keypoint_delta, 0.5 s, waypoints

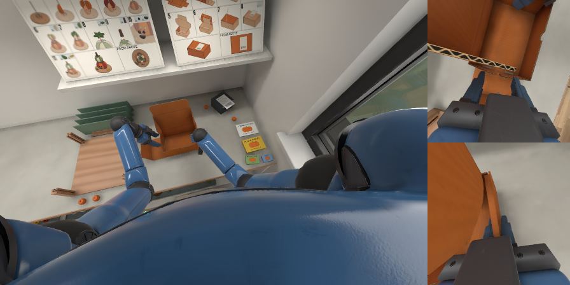R -97 803 444, -14 88 45, 96 1 28, 14. L -329 731 384, 38 91 13, 36 -2 -93, 59. Base. Camera 829, 0 89 45, 100 0 0

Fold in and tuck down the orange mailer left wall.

R501511499503497508494496505 L439500464485494591487502474 B500500500
